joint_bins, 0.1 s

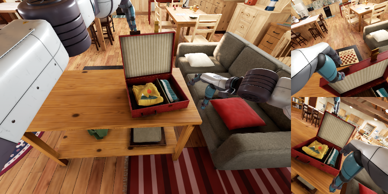R joints 88 77 -75 129 44 -44 57, 643 -258 1022, 21 20 -96, 94 21 26, 119, tips 22 -14 152, 30 130 154, 6 130 155. L joints 120 4 -88 20 85 -63 35, 1077 71 1203, -2 -26 -97, -97 -23 8, 33, tips 22 -31 153, 30 -84 155, 6 -84 155. Torso joints 484. Base. Head 0 45. Camera 195 -1 1451, 71 0 -71, 0 -100 0

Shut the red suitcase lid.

128 128 128 128 128 129 128 255 128 128 128 128 128 128 128 128 128 127 122 130 117 129 127 122 54 128 128 128 128 129 128 128 129 128 128 128 128 128 128 128
